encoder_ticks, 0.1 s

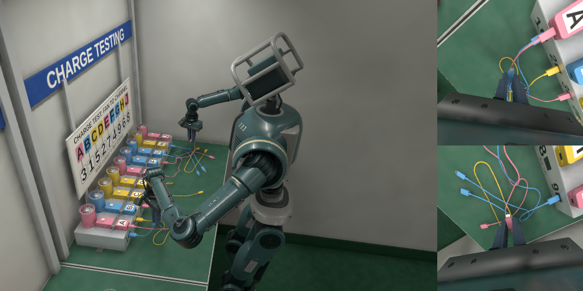R joints 51 76 -68 99 79 -77 -50, 402 -433 119, -1 1 -100, 95 -31 -1, 11. L joints 49 37 -66 102 56 -102 103, 421 185 95, -4 14 -99, 72 -68 -13, 11. Torso joints 479. Base. Camera 111 1105 1068, 8 -84 -53, -99 -13 6
2633,2913,1277,3170,2950,1177,1479,11,2610,2464,1300,3206,2687,891,3222,11,479,0,0,2048

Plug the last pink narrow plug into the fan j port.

2646,2858,1302,3082,2940,1152,1725,0,2643,2462,1270,3225,2649,975,2997,0,479,0,0,2048
